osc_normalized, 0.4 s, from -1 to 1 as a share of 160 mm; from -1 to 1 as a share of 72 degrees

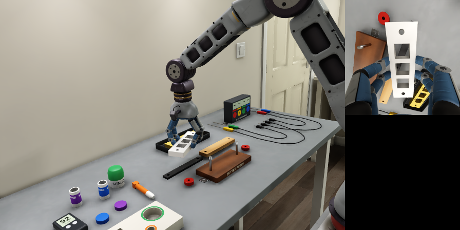R 826 102 95, 0 0 -100, 93 38 0, 48, tips 18 -32 146, 18 32 146, -18 32 146, -18 -32 146. Base. Camera 189 740 483, 70 -64 -30, -69 -72 -7

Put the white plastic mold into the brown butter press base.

[-0.396, -0.253, 0.004, -0.004, -0.006, -0.218, 0.47, 0.000, 0.000, 0.000, 0.000, 0.000, 0.000, 0.000, 0.000, 0.000, 0.000, 0.000, 0.000, 0.000, 0.000, 0.000]
